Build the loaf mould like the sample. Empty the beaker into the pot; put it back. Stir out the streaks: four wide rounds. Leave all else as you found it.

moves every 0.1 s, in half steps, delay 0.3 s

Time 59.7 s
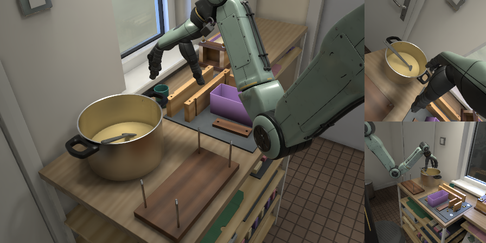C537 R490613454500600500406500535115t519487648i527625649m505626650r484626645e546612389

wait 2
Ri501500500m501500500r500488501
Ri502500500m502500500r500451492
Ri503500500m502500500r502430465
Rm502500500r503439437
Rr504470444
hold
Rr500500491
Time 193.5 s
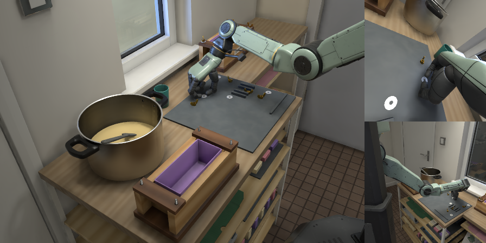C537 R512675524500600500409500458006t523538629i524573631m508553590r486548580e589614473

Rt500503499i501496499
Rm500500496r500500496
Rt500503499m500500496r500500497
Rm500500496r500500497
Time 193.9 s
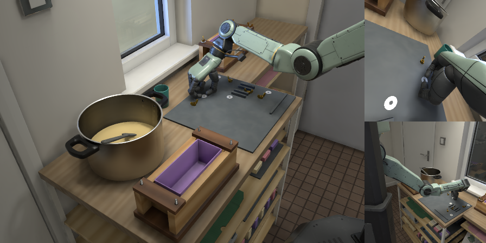C537 R512675524500600500409500458006t523538628i524573630m508552587r486548578e589614473

Rm500500496r500500497
Rm500500496r500501497
R504498497
R504486497m500501497r500501498
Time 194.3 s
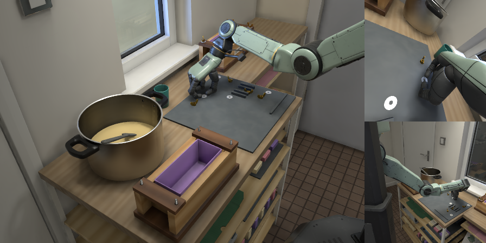C537 R512675524500600500409500458005t522538629i524573630m508552583r486548574e589614473

R500464490
R496438478r500501498
R494420469m500500501r500501500
R493410463
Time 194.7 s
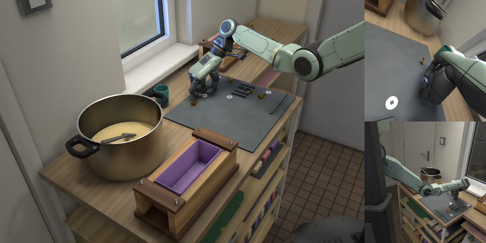C537 R512673524500600500409500458006t522538629i524572631m508553579r486550571e589615473

R494410456i500496498
R492412449t500504498
R490424435m500500499r500500499
R487440421
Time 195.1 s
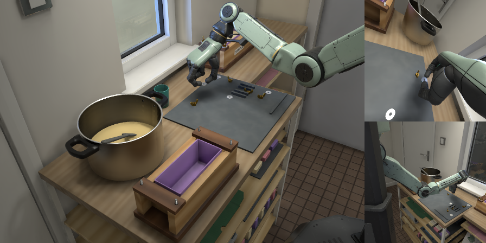C537 R511655517500600501409500458006t522538629i524572631m508553579r486551570e589618469

R485460409498502498500
R484478401
R485492397
R483498397
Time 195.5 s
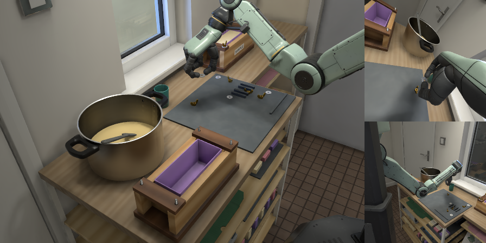C537 R508640501500600501409500459006t522538629i524572631m508553578r486551570e587620464

R483500397
R485500397
R485500399
R483500399
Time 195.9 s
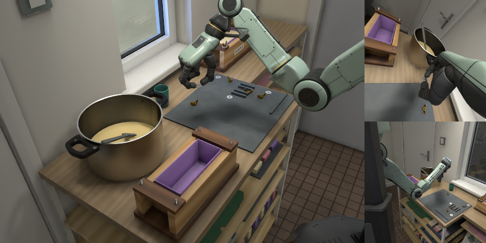C537 R505638479500600500409500459006t522538629i524572631m508553578r486551569e587626453

R483500399
R485500397
R483500397
R485500397
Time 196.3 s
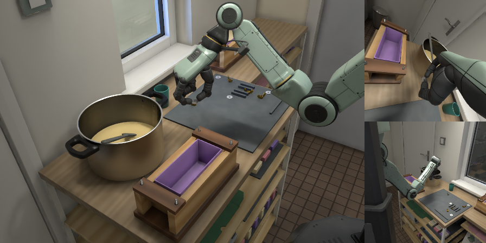C537 R501638456500600500409500459006t522538629i524572631m508553578r486551569e587631441

R485500399
R483500399
R483500399
R485500397
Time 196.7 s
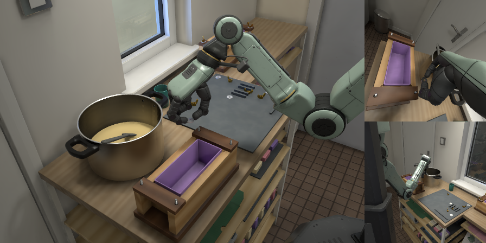C537 R498638434500600500409501459006t522538629i524572631m508553578r486551569e587634431

R485500399500502502500
R485498399
R485498399498500500500
R483500399
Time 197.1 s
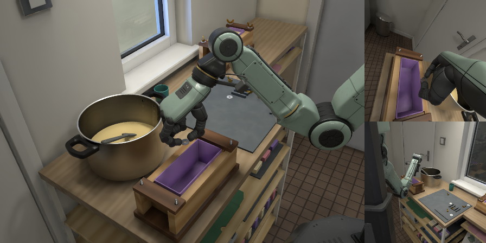C537 R494638411500600500409501460006t522538629i524572631m508553578r486551569e586634421

R484500403
R486500413t501503499
R490504433t501504499
R494514458t501503499m500500501r500500501
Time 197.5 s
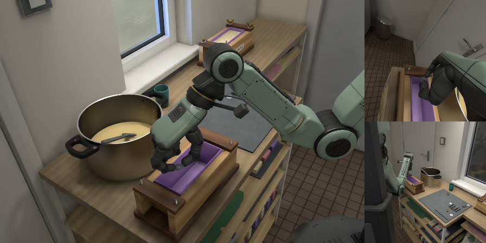C537 R490638389501600500408501460006t522538629i524572631m508553578r486551569e584633411

R498518480
R501520494t500502499i500497499m500500502r500500502
R500516498m500500502r500499502
Rm500500502
